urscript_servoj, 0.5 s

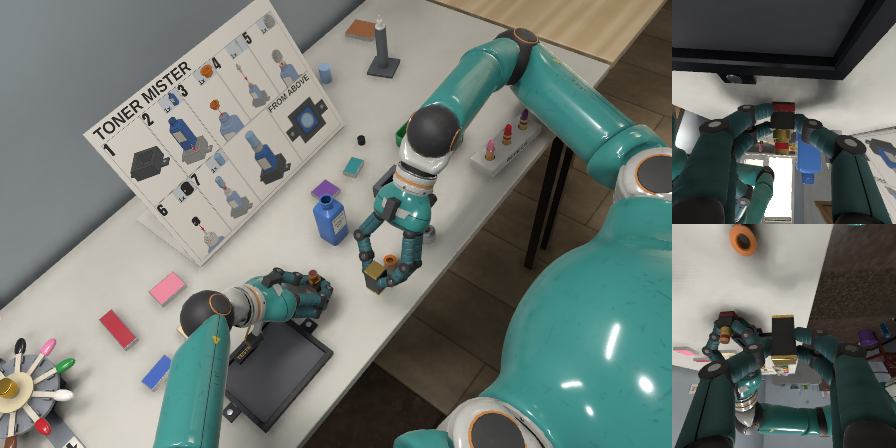R joints 123 53 -54 124 98 -68 -77, 385 83 886, 1 62 -78, -100 1 0, 18, tips 0 -18 144, 12 17 146, -12 17 146. L joints 138 94 -103 115 -35 50 26, 486 142 823, -1 -73 -68, 100 -1 -1, 18, tips 0 16 145, 12 -19 146, -12 -19 146. Torso joints 241. Base. Camera 53 409 1665, 46 -37 -81, -76 -64 -14
servoj([2.1506, 0.9275, -0.9485, 2.1709, 1.7147, -1.1790, -1.3393]) # right
rq_move(218) # right
set_thumb([0.000, -0.018, 0.144]) # right
set_index([0.012, 0.017, 0.146]) # right
set_middle([-0.012, 0.017, 0.146]) # right
servoj([2.4049, 1.6422, -1.7902, 2.0001, -0.6179, 0.8710, 0.4579]) # left
rq_move(218) # left
set_thumb([0.000, 0.016, 0.145]) # left
set_index([0.012, -0.019, 0.146]) # left
set_middle([-0.012, -0.019, 0.146]) # left
set_torso([0.241])
set_base([0.000, 0.000, 0.0000])

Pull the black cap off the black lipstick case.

servoj([2.0562, 0.9227, -1.0023, 2.2236, 1.5983, -1.1291, -1.3311]) # right
rq_move(248) # right
set_thumb([0.000, 0.013, 0.126]) # right
set_index([0.012, -0.009, 0.134]) # right
set_middle([-0.012, -0.011, 0.133]) # right
servoj([2.4042, 1.6411, -1.7910, 2.0002, -0.6187, 0.8702, 0.4580]) # left
rq_move(248) # left
set_thumb([0.000, -0.018, 0.124]) # left
set_index([0.012, 0.008, 0.134]) # left
set_middle([-0.012, 0.007, 0.134]) # left
set_base([0.000, 0.000, 0.0001])
